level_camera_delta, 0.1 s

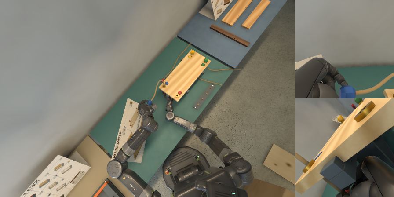R -22 1214 470, -59 11 80, 80 0 60, 0, tips 15 35 125, 17 52 126, 6 44 74, -10 41 66, -21 39 59. L -123 1012 308, 32 77 56, 87 0 -50, 13, tips 14 -27 124, 15 -65 125, 7 -45 62, -10 -43 56, -22 -42 51. Base. Camera 2162, -12 94 32, 99 13 0

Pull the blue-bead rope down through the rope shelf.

R500500500t499505500i500497499m500500500r500500500l500500500 L500500500500500500487t502476492i504524491m500500500r500501500l501501501 B500500500
